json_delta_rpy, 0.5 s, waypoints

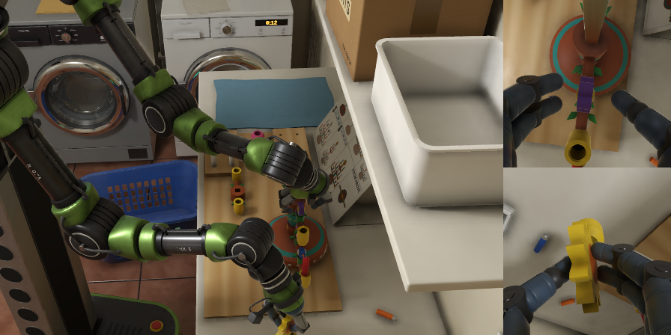R 653 -298 171, 9 13 -99, -82 58 0, 11, tips 0 -15 146, 12 11 146, -12 14 145. L 647 1 222, -14 36 -92, 97 26 -4, 43, tips 0 31 145, 12 -29 147, -12 -30 147. Base. Camera 707 -1022 1233, -13 74 -66, 99 17 0

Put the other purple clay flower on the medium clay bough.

{"right": {"position": {"x": 0.0, "y": 0.6, "z": 0.3}, "grip": 0.00, "thumb": {"thumb_x": 0.0, "thumb_y": 19.8, "thumb_z": -8.5}, "index": {"index_x": 0.0, "index_y": -15.7, "index_z": -6.9}, "middle": {"middle_x": 0.0, "middle_y": -18.4, "middle_z": -8.2}}, "left": {"position": {"x": -54.4, "y": 20.9, "z": 30.0}, "rotation": {"roll": 0.0, "pitch": -0.1, "yaw": 0.3}, "grip": 0.35, "thumb": {"thumb_x": 0.0, "thumb_y": 0.7, "thumb_z": -0.1}, "index": {"index_x": 0.0, "index_y": -0.9, "index_z": -0.1}, "middle": {"middle_x": 0.0, "middle_y": -0.9, "middle_z": -0.1}}, "base": {"forward": -0.3, "left": 0.9, "turn_left": 0.0}}
